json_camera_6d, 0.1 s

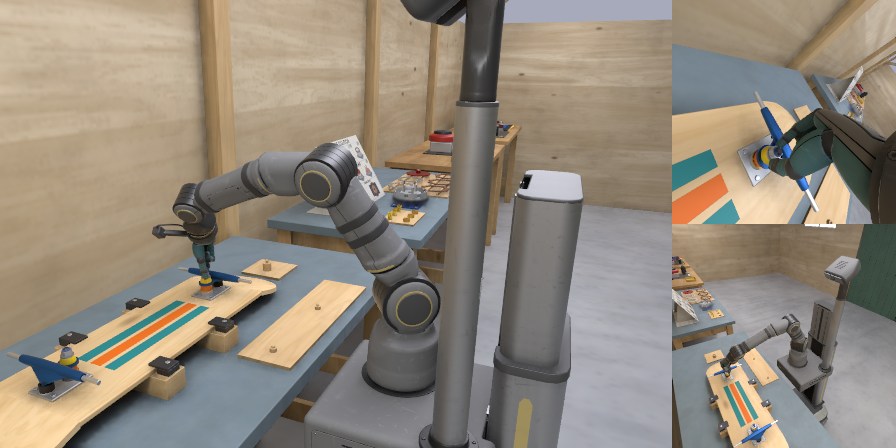R -296 108 1183, -1 96 29, 1 -29 96, 8, tips 10 25 104, 14 54 106, 5 37 55. Base. Camera 559, 1 -96 -29
{"arm": {"position": [-0.296, 0.108, 1.183], "rotation": [-1.000, -0.012, 0.006, 0.009, -0.287, 0.958], "gripper": 0.008, "thumb": [0.010, 0.025, 0.104], "index": [0.014, 0.054, 0.106], "middle": [0.005, 0.037, 0.055]}, "base": [0.000, 0.000, 0.000]}

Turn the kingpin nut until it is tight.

{"arm": {"position": [-0.296, 0.109, 1.184], "rotation": [-1.000, -0.012, 0.005, 0.009, -0.287, 0.958], "gripper": 0.014, "thumb": [0.012, 0.021, 0.104], "index": [0.013, 0.058, 0.105], "middle": [0.005, 0.037, 0.060]}, "base": [0.000, 0.000, 0.000]}
